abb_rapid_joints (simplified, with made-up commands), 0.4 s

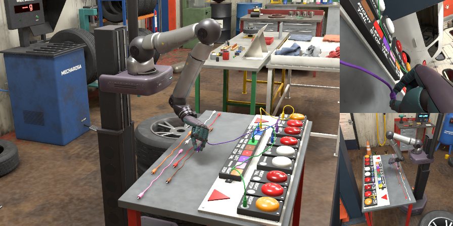R joints 13 73 2 133 23 -84 -28, 375 -152 68, 11 -56 -82, 96 -14 23, 0, tips 12 37 124, 17 58 126, 7 45 63, -10 42 56, -22 42 51. Torso joints 878. Base. Camera 877 -1640 764, -37 87 -33, 92 38 -2
MoveAbsJ [12.9,73.5,1.9,133.0,23.5,-84.0,-27.8], v10, fine, tool0;
g_MoveTo 0.0;
Set_thumb [12.1,36.7,124.2];
Set_index [17.1,58.2,126.1];
Set_middle [6.6,45.0,62.8];
Set_ring [-10.0,42.2,56.3];
Set_little [-21.8,41.6,51.0];
Set_torso [878.0];
Set_base [0.0,0.0,0.0];

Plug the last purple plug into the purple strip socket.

MoveAbsJ [22.6,61.0,6.7,131.2,17.3,-66.9,-17.9], v150, fine, tool0;
g_MoveTo 0.3;
Set_thumb [15.9,50.1,119.7];
Set_index [18.5,44.5,121.1];
Set_middle [6.6,44.8,63.4];
Set_ring [-10.1,42.5,56.2];
Set_little [-21.4,41.6,50.9];
Set_base [-0.2,0.1,0.0];
